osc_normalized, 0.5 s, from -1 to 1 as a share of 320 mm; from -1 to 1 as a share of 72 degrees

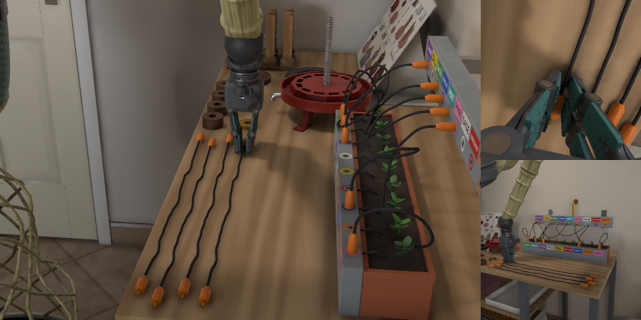R 665 34 18, 0 0 -100, -97 24 0, 13. Base. Camera 494 -1295 642, 11 89 -45, 99 -12 0

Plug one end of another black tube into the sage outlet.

[0.132, -0.085, 0.275, 0.001, -0.001, -0.143, 1.00, 0.000, 0.000, 0.000]
